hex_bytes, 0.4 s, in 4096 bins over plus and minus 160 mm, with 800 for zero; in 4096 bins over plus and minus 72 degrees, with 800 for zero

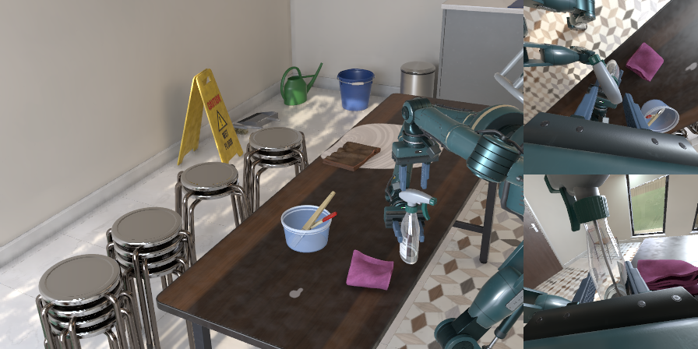R 359 955 1468, -2 9 -100, -100 0 2, 47. L 360 796 1477, 1 100 0, -100 1 -10, 46. Camera 1800, -2 45 89, 100 5 0

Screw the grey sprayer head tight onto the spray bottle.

800800800800800800A727F77FD8F780380046E960
